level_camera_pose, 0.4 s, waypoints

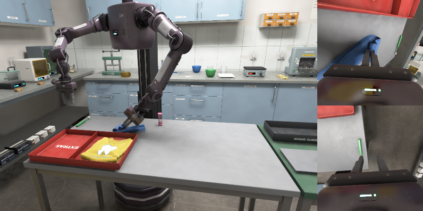R -564 356 1169, 0 100 0, -98 0 18, 40. L -212 479 1063, -67 72 19, -69 -69 20, 4. Base. Camera 509, -1 32 95, 100 2 0
R359589542500600500402500518040 L447620516433572519431431520004 B500500500

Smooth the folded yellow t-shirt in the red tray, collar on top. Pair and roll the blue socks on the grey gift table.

L447620516432571518431430518003
